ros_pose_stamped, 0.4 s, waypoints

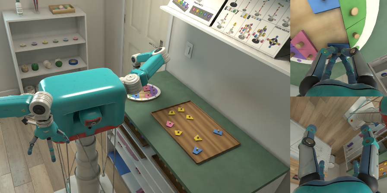R 341 -245 323, 0 0 -100, 0 100 0, 126, tips 0 -73 123, 72 0 123, 0 72 123, -72 0 123. L -353 517 44, -1 0 -100, 7 -100 0, 6, tips 0 10 123, 9 0 123, 0 -10 123, -10 0 123. Base. Camera 1119 -318 1094, -69 44 -57, 48 87 9
right_pose: {position: {x: 0.3406, y: -0.2447, z: 0.3227}, orientation: {x: 0.001, y: -1.000, z: -0.002, w: 0.000}}
right_gripper: {position: 0.1261}
right_thumb: {thumb_x: 0.0000, thumb_y: -0.0726, thumb_z: 0.1232}
right_index: {index_x: 0.0724, index_y: 0.0000, index_z: 0.1233}
right_middle: {middle_x: 0.0000, middle_y: 0.0724, middle_z: 0.1233}
right_ring: {ring_x: -0.0724, ring_y: 0.0000, ring_z: 0.1233}
left_pose: {position: {x: -0.3526, y: 0.5168, z: 0.0440}, orientation: {x: -0.999, y: -0.037, z: 0.005, w: 0.001}}
left_gripper: {position: 0.0062}
left_thumb: {thumb_x: 0.0000, thumb_y: 0.0098, thumb_z: 0.1228}
left_index: {index_x: 0.0094, index_y: 0.0000, index_z: 0.1229}
left_middle: {middle_x: 0.0000, middle_y: -0.0097, middle_z: 0.1233}
left_ring: {ring_x: -0.0103, ring_y: 0.0000, ring_z: 0.1227}
base: {forward: 0.0000, left: 0.0000, turn_left: 0.000}

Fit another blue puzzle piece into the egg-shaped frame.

right_pose: {position: {x: 0.3405, y: -0.2448, z: 0.3227}, orientation: {x: 0.001, y: -1.000, z: -0.002, w: 0.000}}
right_index: {index_x: 0.0723, index_y: 0.0000, index_z: 0.1233}
right_middle: {middle_x: 0.0000, middle_y: 0.0723, middle_z: 0.1233}
right_ring: {ring_x: -0.0723, ring_y: 0.0000, ring_z: 0.1233}
left_pose: {position: {x: -0.3563, y: 0.5154, z: 0.0377}, orientation: {x: -0.999, y: -0.036, z: 0.006, w: 0.001}}
left_gripper: {position: 0.0000}
left_thumb: {thumb_x: 0.0000, thumb_y: -0.0020, thumb_z: 0.1162}
left_index: {index_x: -0.0077, index_y: 0.0000, index_z: 0.1123}
left_middle: {middle_x: 0.0000, middle_y: 0.0087, middle_z: 0.1117}
left_ring: {ring_x: 0.0063, ring_y: 0.0000, ring_z: 0.1125}
